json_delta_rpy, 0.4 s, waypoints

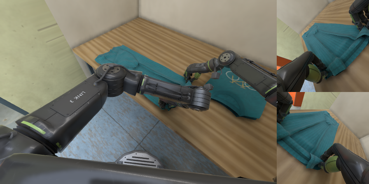R 575 -249 22, 0 1 -100, 48 88 1, 0, tips 16 37 125, 22 52 126, 6 53 127, -13 47 122, -28 49 110. L 400 -116 24, 0 0 -100, -76 -65 0, 2, tips 16 -34 124, 21 -50 125, 4 -52 127, -13 -47 122, -27 -49 110. Base. Head 6 54. Camera 96 5 541, 58 6 -81, 10 -100 0

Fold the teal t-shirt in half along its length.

{"right": {"position": {"x": -2.3, "y": -4.3, "z": 36.9}, "rotation": {"roll": -0.1, "pitch": -0.2, "yaw": -0.3}, "thumb": {"thumb_x": 5.6, "thumb_y": 46.6, "thumb_z": -27.9}, "index": {"index_x": -4.4, "index_y": -28.0, "index_z": -15.0}, "middle": {"middle_x": -1.5, "middle_y": -16.6, "middle_z": -8.8}, "little": {"little_x": 0.1, "little_y": 0.4, "little_z": 0.0}}, "left": {"position": {"x": -3.8, "y": -2.0, "z": 37.6}, "rotation": {"roll": 0.2, "pitch": -0.5, "yaw": -0.1}, "grip": 0.00, "thumb": {"thumb_x": 5.9, "thumb_y": -44.8, "thumb_z": -25.0}, "index": {"index_x": -3.2, "index_y": 26.1, "index_z": -14.0}, "middle": {"middle_x": 0.9, "middle_y": 15.6, "middle_z": -8.2}, "ring": {"ring_x": 0.1, "ring_y": -0.4, "ring_z": -0.1}, "little": {"little_x": 0.1, "little_y": 0.0, "little_z": 0.0}}, "base": {"forward": 0.2, "left": 0.1, "turn_left": 0.0}}
